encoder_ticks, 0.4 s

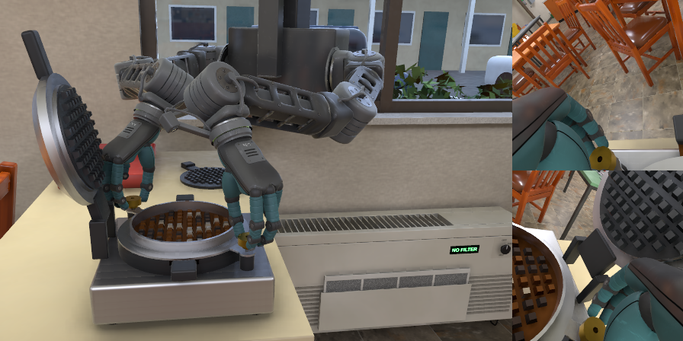R joints 86 5 -81 61 48 -81 70, 696 13 969, 1 0 -100, 97 -23 1, 31, tips 16 24 125, 24 69 125, 6 70 125, -10 40 66. L joints 77 13 -51 45 17 -101 81, 740 271 973, 0 0 -100, -40 -92 0, 21, tips 15 -28 124, 24 -65 126, 6 -64 125, -10 -42 56. Torso joints 281. Base. Camera 1285 556 1261, -85 -43 -29, -45 89 2
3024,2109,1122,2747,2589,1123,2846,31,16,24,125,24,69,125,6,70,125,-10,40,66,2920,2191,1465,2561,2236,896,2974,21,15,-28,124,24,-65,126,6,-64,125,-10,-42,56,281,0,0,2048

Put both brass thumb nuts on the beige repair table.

3024,2108,1121,2746,2589,1123,2844,20,15,27,125,24,64,125,6,64,125,-10,40,65,2921,2191,1465,2560,2236,896,2973,7,17,-51,116,22,-54,122,6,-55,121,-10,-41,57,281,0,0,2048
